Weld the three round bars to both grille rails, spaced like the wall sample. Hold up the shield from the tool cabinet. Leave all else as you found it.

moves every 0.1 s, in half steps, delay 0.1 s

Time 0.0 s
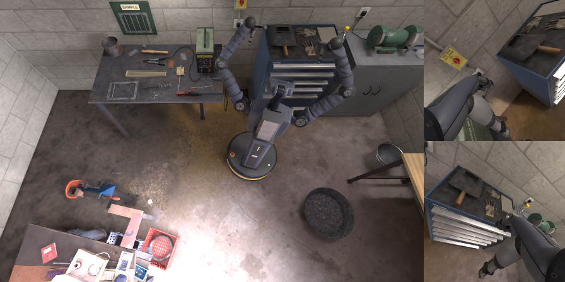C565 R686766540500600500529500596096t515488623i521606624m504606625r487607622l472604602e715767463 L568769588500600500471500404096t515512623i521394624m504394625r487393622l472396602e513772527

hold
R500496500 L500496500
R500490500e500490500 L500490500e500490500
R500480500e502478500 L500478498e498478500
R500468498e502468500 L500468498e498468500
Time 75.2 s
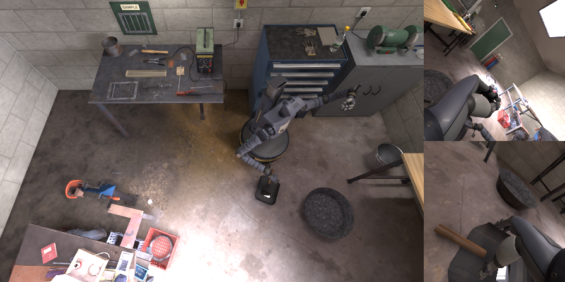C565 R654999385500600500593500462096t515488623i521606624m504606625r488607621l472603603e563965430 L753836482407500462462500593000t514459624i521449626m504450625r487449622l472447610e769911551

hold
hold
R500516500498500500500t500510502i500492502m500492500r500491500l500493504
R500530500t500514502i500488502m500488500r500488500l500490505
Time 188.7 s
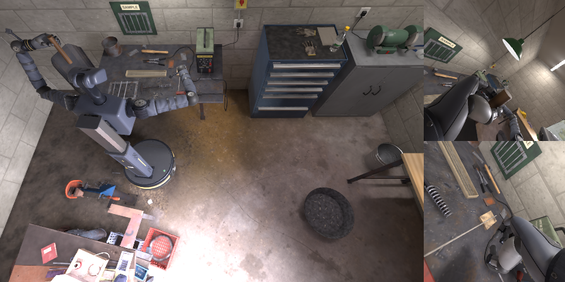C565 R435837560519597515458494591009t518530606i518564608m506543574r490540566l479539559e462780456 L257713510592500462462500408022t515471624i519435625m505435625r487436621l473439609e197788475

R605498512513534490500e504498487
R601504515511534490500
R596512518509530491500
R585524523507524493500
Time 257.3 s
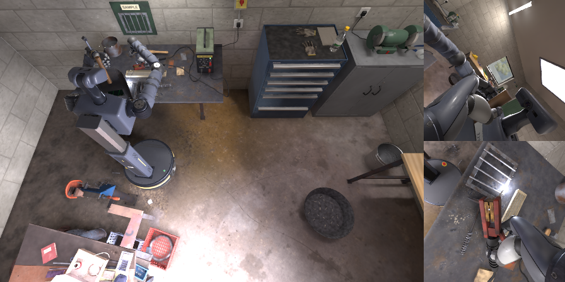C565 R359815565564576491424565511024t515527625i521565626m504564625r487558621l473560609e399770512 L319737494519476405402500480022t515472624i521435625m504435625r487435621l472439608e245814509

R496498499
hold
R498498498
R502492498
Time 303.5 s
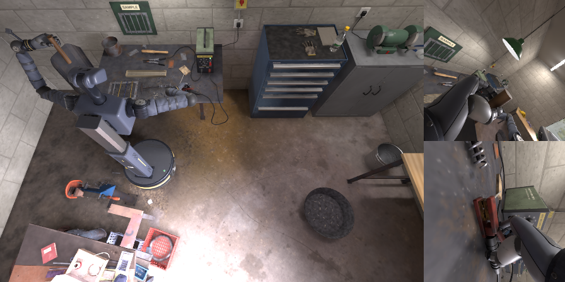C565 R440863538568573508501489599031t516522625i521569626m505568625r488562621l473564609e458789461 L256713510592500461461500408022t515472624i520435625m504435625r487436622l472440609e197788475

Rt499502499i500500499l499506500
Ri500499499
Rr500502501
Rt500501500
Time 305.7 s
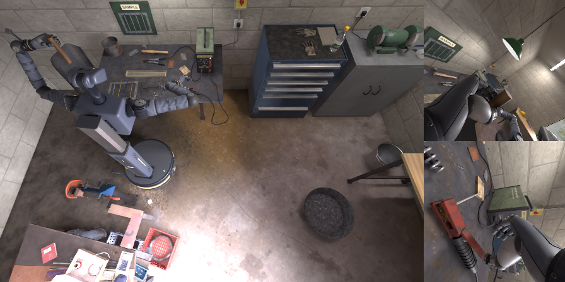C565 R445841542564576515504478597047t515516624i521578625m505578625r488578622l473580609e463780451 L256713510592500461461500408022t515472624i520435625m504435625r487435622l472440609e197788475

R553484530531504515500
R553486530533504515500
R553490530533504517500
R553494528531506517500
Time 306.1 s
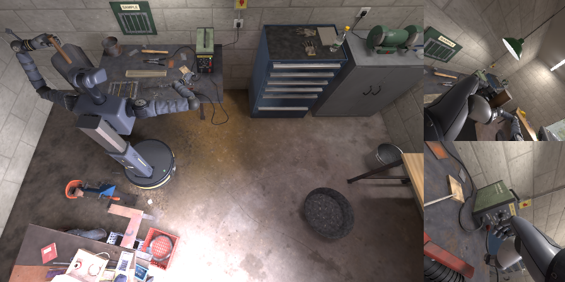C565 R457838549555577531511456589047t515516624i521578625m505578625r488578622l473580609e464780446 L256713510592500461461500408022t515472624i520435625m504435625r487435622l472440609e197788475

R553496530531506515500
R553498530531506515500
R551502529533504515500
R551504529533504517500
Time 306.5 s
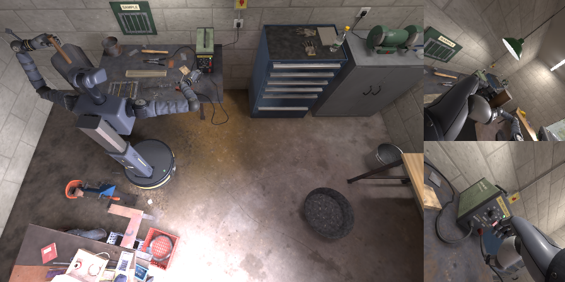C565 R468837556548575546521439576047t515516624i521578625m505578625r488578622l473580609e464782445 L256713510592500461461500408022t515472624i520435625m504435625r487435622l472440609e197788475

R551508529531506517500
R547506529529506516500
R538506522524504512500e493512523
R529504516518502509500
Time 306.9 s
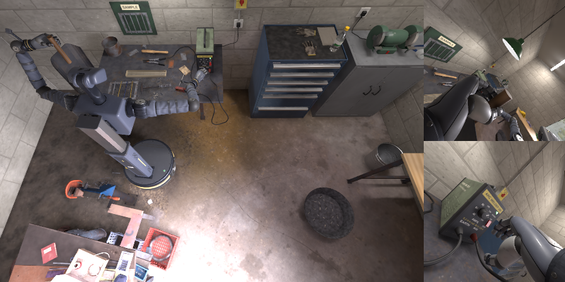C565 R477838562542569559531428562047t515516624i521578625m504578625r488578622l473580609e463785448 L257713510592500461461500408022t515472624i520435625m504435625r487435622l472440609e197788475

R515500508511502504500
hold
hold
hold
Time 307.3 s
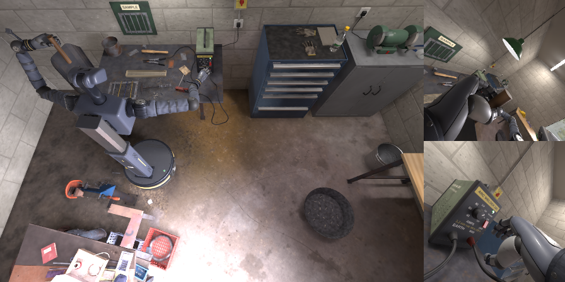C565 R481839565540565565534424555047t515516624i521578625m505578625r488578622l473580609e462787450 L257713510592500461461500408022t515472624i520435625m504435625r487435622l472440609e197788475

hold
Rt516508501i500511500m499505501r500501500
Rt540527494i502532495m499520502r499512501l499504499
Rt551548478i504552481m500544497r497534497l496512497
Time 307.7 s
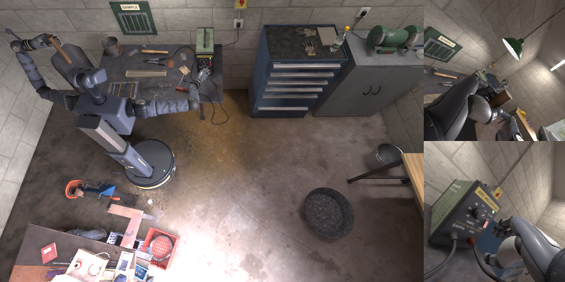C565 R481839565540565565534424555049t526520625i522586625m504581626r488579622l473580609e462787450 L257713510592500461461500408022t515472624i520435625m504435625r487435622l472440609e197788475

Rt535562461i504546477m500558484r496551486l491527489
Rt500563455m501546480r497543482l490532483
Rt484542469m501524484r497531479l493524485
Rt489516488i501505494m500510491r499510492l497511491
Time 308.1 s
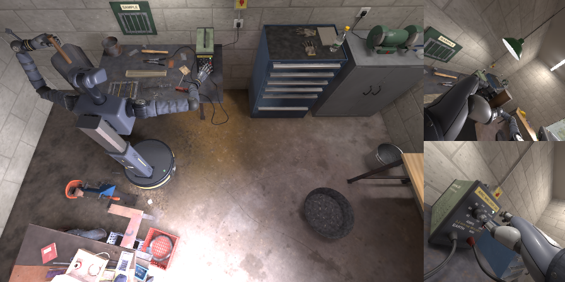C565 R481839565540565564534424555039t572585587i526637604m504640614r484630611l464607599e462787450 L256713510592500461461500408022t515472624i520435625m504435625r487435622l472440609e197788475

Rt495501501i501500500m500498502r500500499l499504495
Rt497492511i502493507m500456520r502470518l500494504
Rt489485516i502478517m501406503r505421510l506457515
Rt480481516i502474517m501404455r507404469l515424493
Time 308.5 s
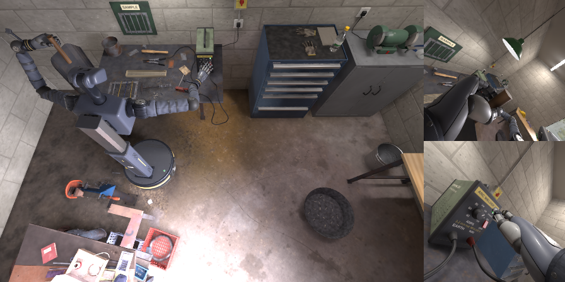C565 R481838565540565564534424555022t557599579i527638603m504635617r483632609l461617591e463787450 L256713510592500461461500408022t515472624i520435625m504435625r487435622l472440609e197788475

Rt479485509m500445439r505435443l515433460
Rt487492504i500490505r502480451l517470455
Rt494498500l505495476
Rt499498500m500500496l499500491
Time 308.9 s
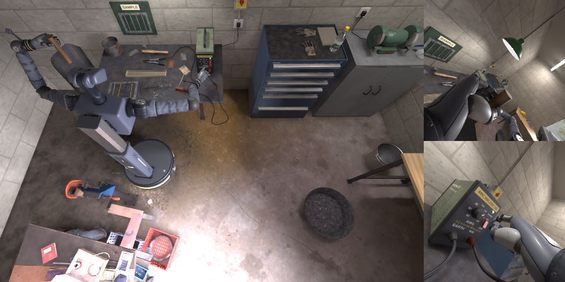C565 R481839565540565564534424555000t534580595i529612620m505540568r490536566l478537564e462787450 L257713510592500461461500408022t515472624i520435625m504435625r487435622l472440609e197788475

R502502502r500500498
R508512515r500501498l500501497
R514526528 Lr500505499
R520534537t499499500
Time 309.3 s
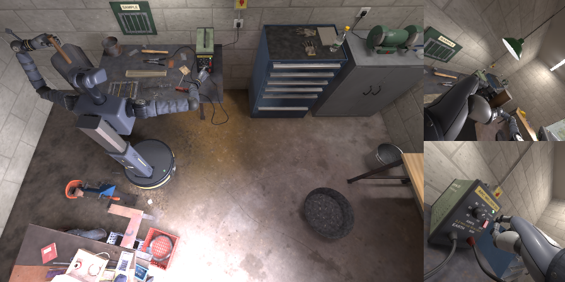C565 R481839566540565565535424555000t533579595i529610621m505540564r490537559l478537555e462787452 L256712510592500461461500408022t515472624i520435625m504435625r487435622l472440609e197788475

R521536541
R514526536
R508514525
R505506519
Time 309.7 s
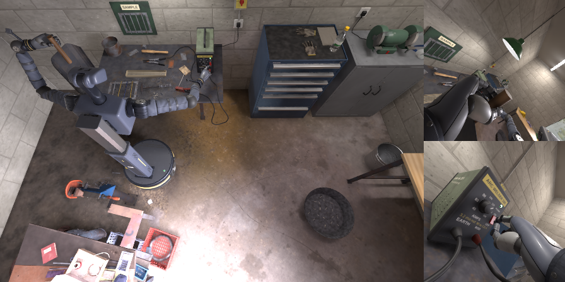C565 R485847574539565565535424556000t533578595i529610621m505540564r490538559l478538555e458793461 L257713510592500461461500408022t514472624i520435625m504435626r487435622l472440609e197788475

R503504518
R499504518
R501506522
R501504520i502503499
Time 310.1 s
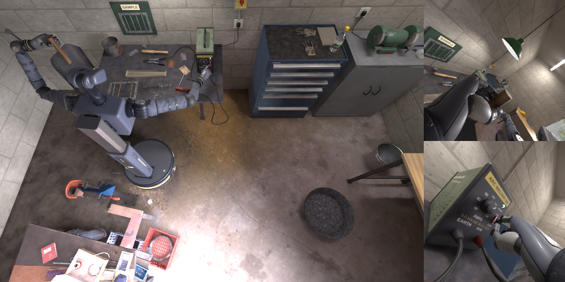C565 R486847577540565565534424555000t532578595i527607622m505540564r490538559l478538555e456795464 L256712509592500461461500408022t514472624i520435625m504435626r487435622l472440609e197788475

hold
Ri504506498
R498502512i505507498
Ri506508498
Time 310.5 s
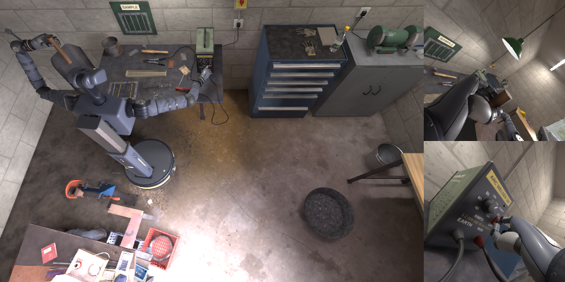C565 R486848578540564565535423554000t532578595i525602623m505540564r490538559l478538555e455796465 L257712509592500461461500408022t514472624i520435625m504435626r487435622l472440609e197788475

Ri506510497
R497502509i507510497
R495498493i507511496
R494492473i508512496
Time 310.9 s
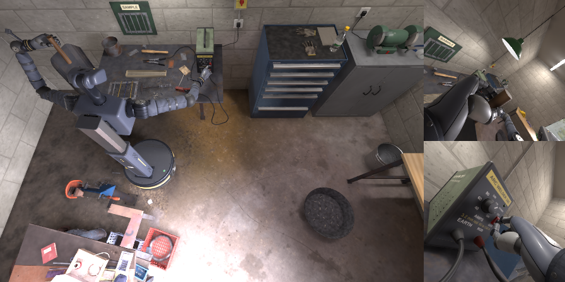C565 R486848578540564565535423554000t532578595i526603624m505540564r490538559l478538555e456795464 L257712509592500461461500408022t514472624i520435625m504435626r487435622l472440609e197788475

R487476455i508513495
R477462443i504508496e530458447
R457454442495500507500i497498501e530454443 L501498496
R436456453490502514500i495495502e523460450
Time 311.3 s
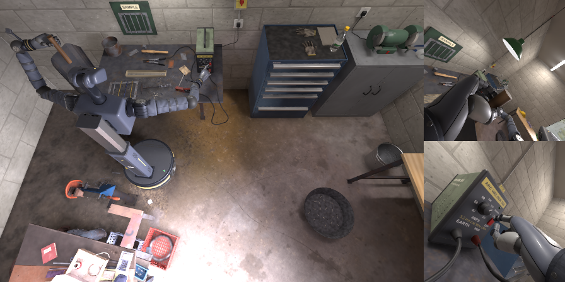C565 R482842569540566564535424555000t532578595i534617618m505540564r490538559l478538555e461788454 L256712510592500461461500408022t514472624i520435625m504435626r487435622l472440609e197788475

R416468470487504520500i496494503e512472474
R405478486484506527500
R398486496483506531500 Lt505464484r500506498
R399486503483506531500 L498498498
